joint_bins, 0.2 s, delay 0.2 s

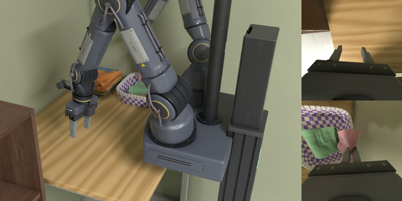R joints -9 24 -34 120 -60 36 25, 360 -434 177, 0 -47 -88, 6 -88 47, 9. L joints -13 24 -15 129 -35 24 20, 372 212 153, 14 -1 -99, -17 -98 -2, 61. Torso joints 550. Base. Camera -229 1159 866, 30 -83 -48, -93 -36 3

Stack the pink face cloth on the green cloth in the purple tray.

129 133 127 128 125 123 133 11 128 128 128 128 128 128 128 142 128 128 128 128
